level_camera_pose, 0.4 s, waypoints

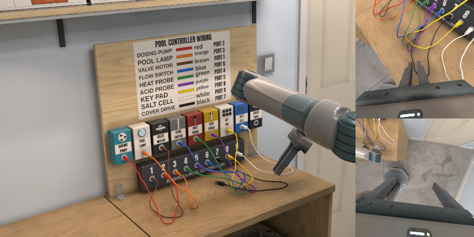R 765 224 1731, 0 100 0, 85 0 53, 128. L 337 707 1624, -56 83 1, 1 0 100, 16. Base. Camera 783, -2 29 96, 100 5 0
R691556683500600500585500553128 L584677656444583501501500600016 B500500500

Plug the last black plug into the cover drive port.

R692556683 L564672664453583529552500585016
